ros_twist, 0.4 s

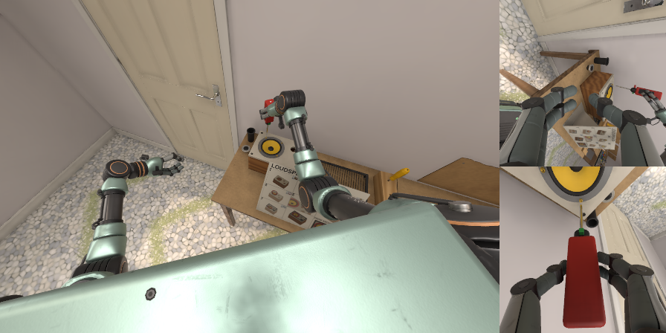R 706 -239 1119, 64 6 -77, -10 99 0, 35, tips 0 -26 145, 12 26 146, -12 26 146. L 576 209 1031, 41 -68 -61, 32 -52 79, 17, tips 0 17 145, 12 -16 147, -12 -17 147. Base. Camera 121 -14 1670, 50 -11 -86, -21 -98 0

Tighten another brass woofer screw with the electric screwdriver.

right_twist: {linear: {x: -0.002, y: -0.003, z: -0.027}, angular: {x: 0.01, y: -0.03, z: 0.00}}
right_gripper: {position: 0.020}
right_thumb: {thumb_x: 0.000, thumb_y: 0.000, thumb_z: 0.000}
right_index: {index_x: 0.000, index_y: 0.000, index_z: 0.000}
right_middle: {middle_x: 0.000, middle_y: 0.000, middle_z: 0.000}
left_twist: {linear: {x: 0.000, y: 0.000, z: 0.000}, angular: {x: 0.00, y: 0.00, z: 0.00}}
left_gripper: {position: 0.016}
left_thumb: {thumb_x: 0.000, thumb_y: 0.000, thumb_z: 0.000}
left_index: {index_x: 0.000, index_y: 0.000, index_z: 0.000}
left_middle: {middle_x: 0.000, middle_y: 0.000, middle_z: 0.000}
cmd_vel: {linear: {x: 0.000, y: 0.000}, angular: {z: 0.000}}
